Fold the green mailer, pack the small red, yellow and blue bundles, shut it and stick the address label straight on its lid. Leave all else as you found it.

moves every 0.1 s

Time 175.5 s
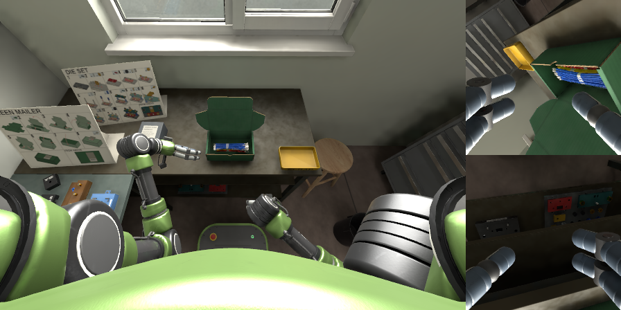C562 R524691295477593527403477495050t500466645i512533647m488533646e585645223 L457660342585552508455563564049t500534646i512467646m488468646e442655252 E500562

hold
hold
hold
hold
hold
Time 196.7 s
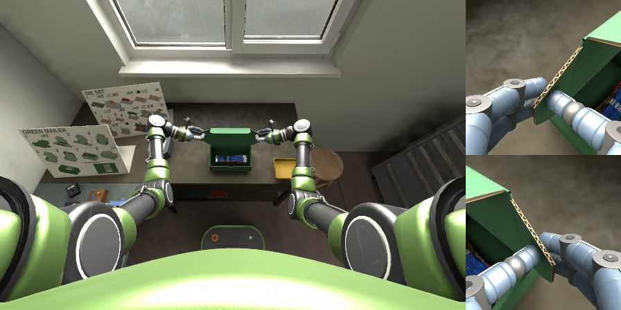C562 R532692385447565554574506567001t500489645i512504646m488510647e559649282 L455692388559565548567494426003t500512644i512495645m488488647e431645291 E500562

Lt500493497i500504498m500508497
hold
R500499498500502500500 L500499497500498500500
R500499495500505500500 L501498494500494500500
R499499493500507500500 L501498490500490501500
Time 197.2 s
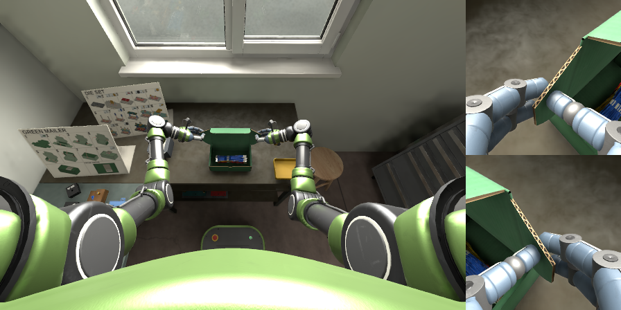C562 R532692385448565555576506565001t500489645i512504646m488510647e558649281 L455692388558565550569494428002t500511644i512496645m488489646e432646289 E500562

R498499491500509499500 L502498488500488501500
R497498491500509499500 L503498488500487501500
R497499491500510499500 L504498489500487501500
R497499493500510500500 L505498490500487501500
R496499493500510500500 L506498490500487501500
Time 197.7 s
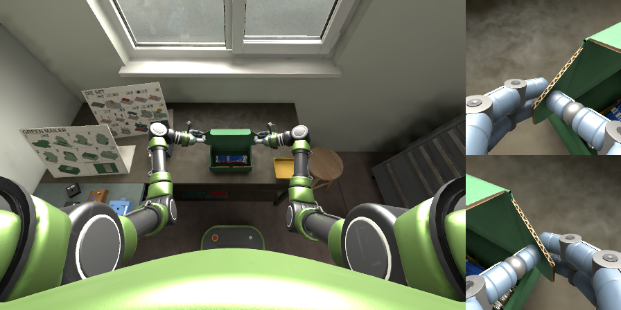C562 R531691382457566561584505554001t500490645i512504646m488510647e556652272 L456691384546566559581495442002t500511644i512496645m488488647e435651277 E500562

R494499492500510499500m500490496 L507498489501487501500
R492498490501512499500 L509498489501485501500
R490498489501515499500 L511498488501484501500
R488499490500516499500t500507497i500493497 L512498488500483501500t500496499i500505498m500509496
R487499490500517499500 L513499489500482501500
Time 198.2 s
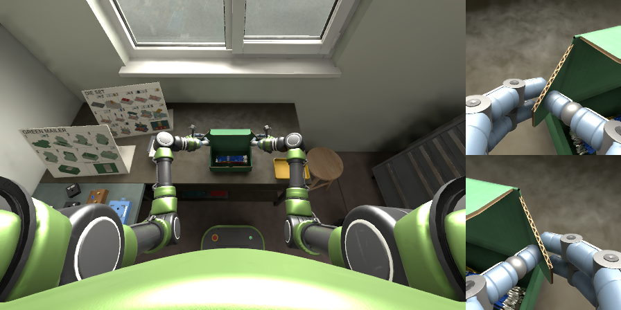C562 R529691379470567568593504537000t500490645i512505646m488509646e553654261 L459691380530567568592497462000t500509643i512495645m488489646e439654263 E500562

R486499492500517499500 L514499491500482501500i500506498m500507497
R486499493500517498500m500494498 L515499493500482501500m500506498
R485499494500517498500 L515499494500482502500
R484500495500517498500 L516500495501482502500i500507497
R484500497501517499500 L516500496501482502500m500504499
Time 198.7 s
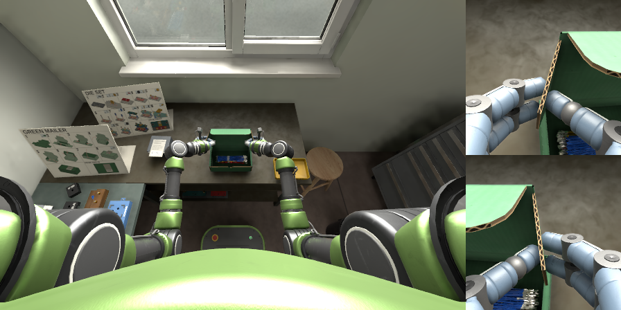C562 R523691377490568573599501512000t500490645i512506646m488507646e552655252 L464690377509568573599499488000t500509644i512495645m488492645e442655252 E500562

R485501496502515499500i500491496m500496498 L515501496502485501500
R489502495505511500500 L511502495504489500500
R493503492507506500500 L507504493507494500500i500508496m500502499
R496504490509502500500 L504505491510497500500
R497505488510500500500m500498500 L502506490511499500500i500509496m500501500
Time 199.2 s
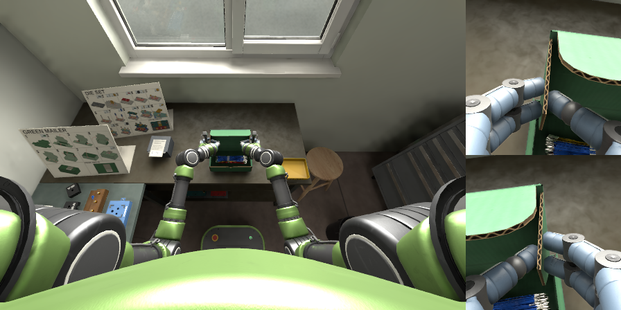C562 R519691375502562578600500497000t500490645i512507646m488506645e553655246 L468691375497562578600500504000t500510644i512494645m488493645e441655245 E500562

R498506488511500500500 L502507489511500500500
R498507489511500500500 L501507490511501501500
R499508489511499500500 L501508490511501501500
R499509489511498499500 L500509489511502501500
R500511487510496499500 L500511488510504501500
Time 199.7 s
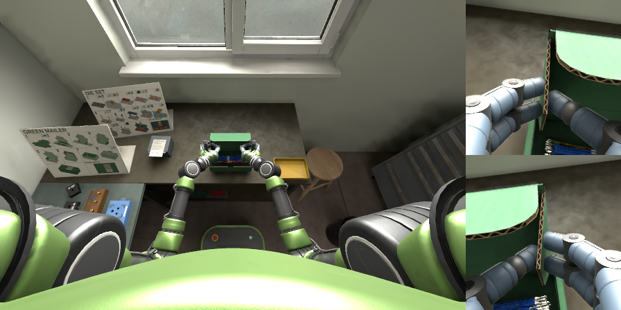C562 R519693372502548588600501497000t500490645i512507646m488506646e555655239 L468693371497548588600499504000t500510644i512494645m488493645e440654237 E500562

R500512486509494498500 L499512487509506502500
R501513486508492497500 L499513487508508503500
R500514487507491496500 L500514488507509504500
R500515488507490496500 L500515489507509505500m500503498
R499516489506490495500 L500516490506509506500
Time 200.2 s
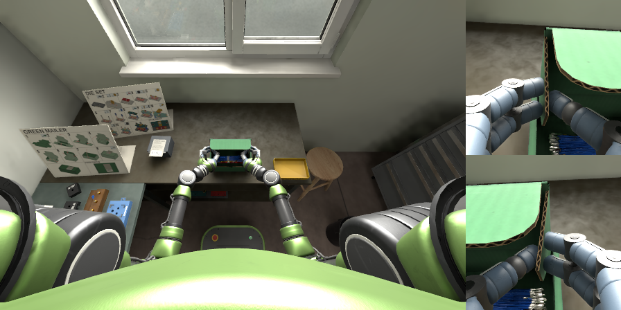C562 R520697366495537593600497507000t500490645i512508646m488506646e555654234 L467697366505537593600503494000t500510644i512494645m488493645e440654233 E500562

R499517490506490493500 L500517491506510507500i500508497
R500518491506490492500 L500518492506510508500
R500519492506491491500 L500518492506509509500
R501518492505491490500m500500499 L499518493506509510500
R501518493505491489500 L498517493506509511500
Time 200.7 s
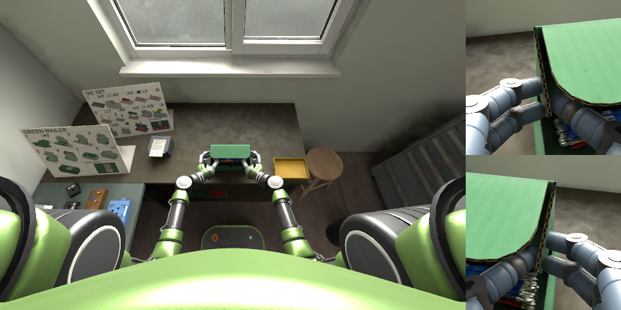C562 R520704362487529595597485518000t500490645i512509647m488505645e554654233 L467704362513529595597516482000t500511644i512492646m488495643e441653232 E500562

R501514494504492490500t500506497m500497498 L498514495504508510500
R500510497
R499505499501497496500 L501505500
hold
L502502500500501501500
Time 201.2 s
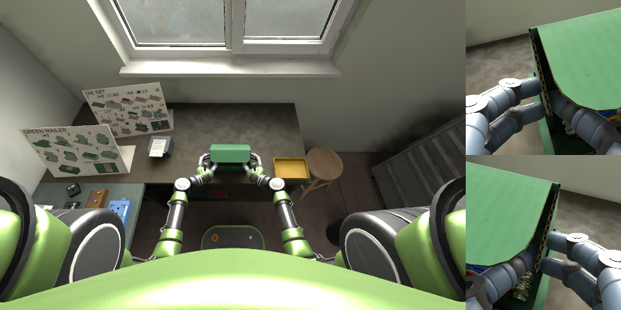C562 R521707361483526595594475523000t500489645i512510647m488504644e553654233 L466707361516526595594524477001t500511645i512491646m488495643e442654233 E500562

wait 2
Rt500505498i500490497
Rt500502499i500497499m500499500
Rt500499500i500501500m500501500
Rt500498500i500502500m500502500
Rt500496500i500503500m500504500
Rt500495500i500503500m500505500
